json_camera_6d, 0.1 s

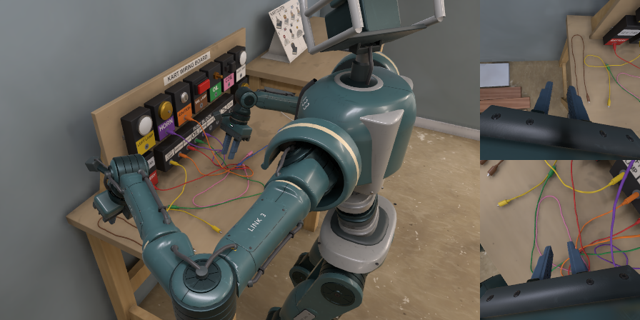R -42 -23 1296, -29 88 36, -63 -47 62, 28. L -283 127 859, -36 50 79, 69 -43 59, 28. Base. Camera 882, -1 -81 -59
{"right": {"position": [-0.042, -0.023, 1.296], "rotation": [-0.717, 0.047, -0.695, -0.631, -0.465, 0.620], "gripper": 0.028}, "left": {"position": [-0.283, 0.127, 0.859], "rotation": [-0.634, -0.749, 0.192, 0.687, -0.431, 0.585], "gripper": 0.028}, "base": [0.000, 0.000, 0.000]}

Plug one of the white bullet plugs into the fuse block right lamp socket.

{"right": {"position": [-0.030, -0.021, 1.304], "rotation": [-0.689, 0.091, -0.719, -0.677, -0.436, 0.593], "gripper": 0.028}, "left": {"position": [-0.283, 0.127, 0.859], "rotation": [-0.634, -0.749, 0.192, 0.687, -0.431, 0.585], "gripper": 0.028}, "base": [0.000, 0.000, 0.000]}
